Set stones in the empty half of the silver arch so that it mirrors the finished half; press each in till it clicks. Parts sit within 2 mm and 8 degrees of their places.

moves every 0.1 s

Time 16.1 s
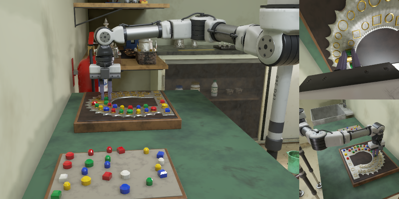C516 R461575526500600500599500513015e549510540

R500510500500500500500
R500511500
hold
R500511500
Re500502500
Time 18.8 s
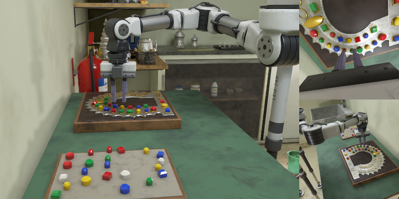C516 R478567490500600500600500500022e552501540

R521500451499505500500e489493493
R521500451499505500500e487493492
R521500451500505500500e483494490
R522500451500505500500e481494488
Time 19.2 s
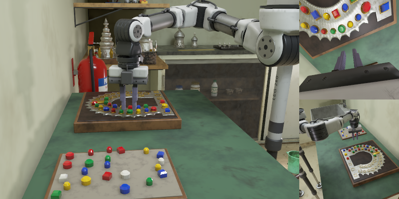C516 R488567470499600500600501492022e546497537

R521499451499505500500e478495485
R521499451499505500500e476495483
R522500451499505499500e474494480
R522500451500505499500e471494476
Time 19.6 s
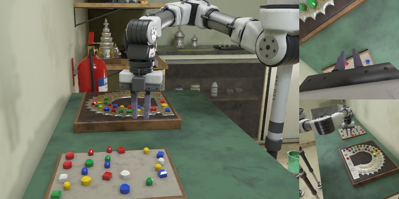C516 R498567449500600500599500484022e536495529

R521501452500505500500e470495473
R520503453499505500500e471496471
R520507456499504500500e472499470
R515513467500503500500e476504474
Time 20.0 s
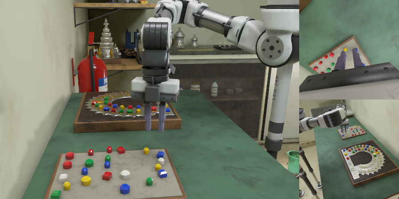C516 R507568429500600500597500478022e524493516

R509518480e483507482
R503516492499501500500e492508492
R501511498e497507498
R500505500e500503502
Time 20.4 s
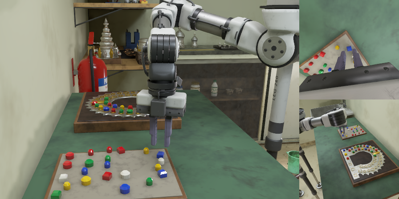C516 R509575424500600500597500476022e519496511

hold
hold
hold
hold
R500508501
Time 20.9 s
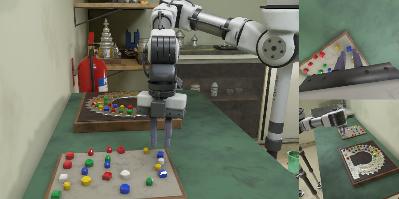C516 R509575424499600500597500476022e519496511

R500514501
R500515500
R500511500
R500507500
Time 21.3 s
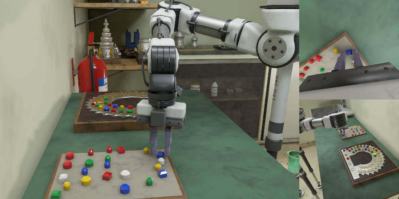C516 R509581424500600500597500476022e518499511

R500504500
R500502500
hold
R500500500500500500478
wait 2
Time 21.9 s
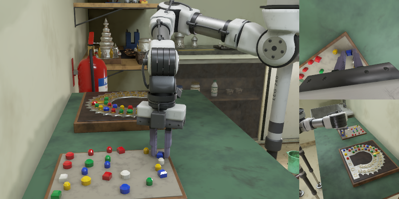C516 R509582424500600500597500476022e518500511

hold
hold
hold
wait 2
R500492500
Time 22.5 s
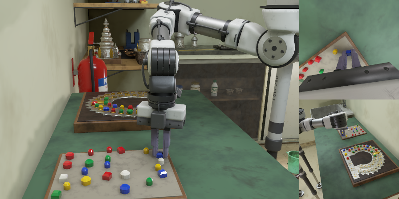C516 R509581424500600500597500476015e518500511

R500483501e504489500
R498472506500499500500e510483506
R496465513500498500500e516482512
R491468526500497500500e524487523
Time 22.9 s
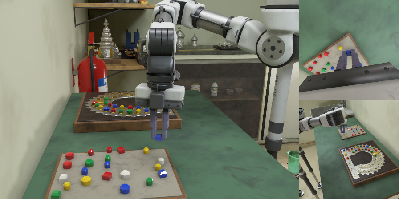C516 R508569428499600500598501478015e522494514

R486477540500496499500e531494530
R484488548500495499500e534501533
R483496551501495500500e534505531
R482500551501495500500e533506528
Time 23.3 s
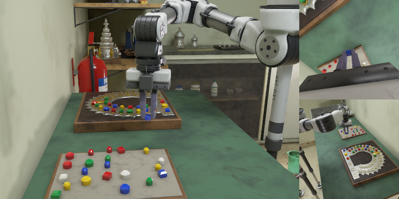C516 R500564448500600500599500485015e535493528

R483501551501496500500e532507525
R483501551500496500500e531507522
R483501551500495500500e529506518
R482500552501495500500e526506515
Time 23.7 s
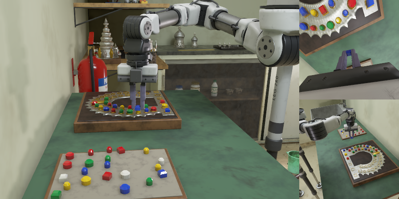C516 R493565470500600499600500492015e548496538

R482500552501496500500e522506512
R482500551501496500500e520506511
R483500551501495501500e517505508
R483501551500495500500e515505507
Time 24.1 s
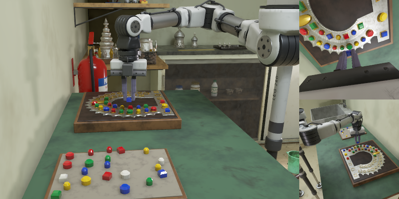C516 R484565492500600500600500499015e557499543

R483501551500496500500
R483500551501496500500
R483500551501495500500e505507503
R483500551500495500500e500505501
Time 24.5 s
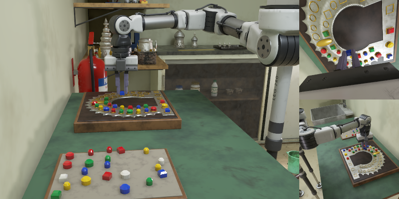C516 R476565514500600499600500505015e560502544

R483501551500496500500e498504500
R483501550501496501500e494504499
R484503547501496501500e493507499
R487507538501497500500e491507498
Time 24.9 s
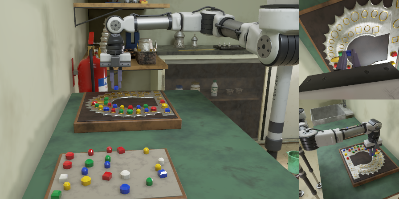C516 R469565534500600499599500511015e558505544

R491511526501498500500
R494510513
R498508504
R500505500500500500500
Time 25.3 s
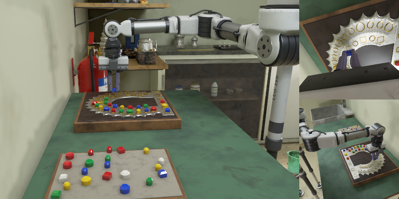C516 R467569539500600500599500512015e556508544

hold
hold
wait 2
R500505500500499500500
R500510500
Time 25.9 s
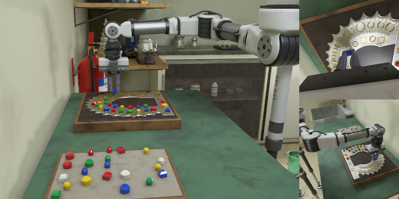C516 R467571539500600500599500513015e556508544

R500511500
R500509500
R500507500
R500507500
